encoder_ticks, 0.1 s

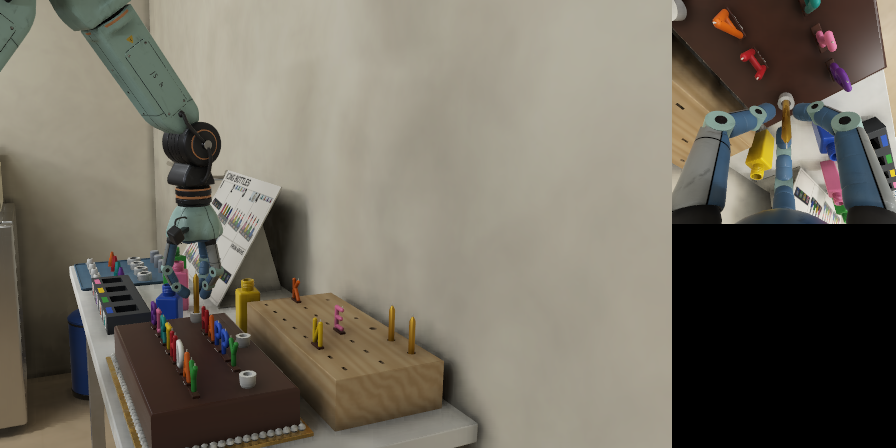R joints -19 23 115 -1 36 -98, 419 151 126, 2 2 -100, -47 88 1, 22, tips 0 -19 146, 16 10 146, -17 9 146. Torso joints 315. Base. Camera 175 -924 433, 42 89 -17, 91 -42 2
1829,2311,3356,2035,2460,935,22,0,-19,146,16,10,146,-17,9,146,315,0,0,2048

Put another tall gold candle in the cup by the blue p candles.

1828,2278,3345,2036,2502,934,22,0,-19,146,16,10,146,-16,9,146,315,0,0,2048
